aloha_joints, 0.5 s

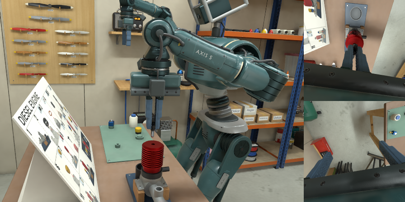R joints -18 135 41 99 135 -95 35, 387 -277 368, 0 0 -100, 0 100 0, 110. L joints 81 68 -60 80 82 -111 91, 463 479 204, -1 0 -100, -99 15 1, 8. Torso joints 429. Base. Camera 630 991 403, -29 -92 -26, -96 29 5
[1.408, 1.180, -1.042, 1.399, 1.438, -1.938, 1.597, 0.08, -0.315, 2.364, 0.714, 1.732, 2.352, -1.662, 0.614, 1.00, 0.429, 0.000, 0.000, 0.000]

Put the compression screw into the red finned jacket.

[1.383, 1.194, -1.045, 1.402, 1.431, -1.912, 1.651, 0.00, -0.315, 2.364, 0.714, 1.732, 2.352, -1.662, 0.614, 1.00, 0.429, 0.000, 0.000, 0.000]
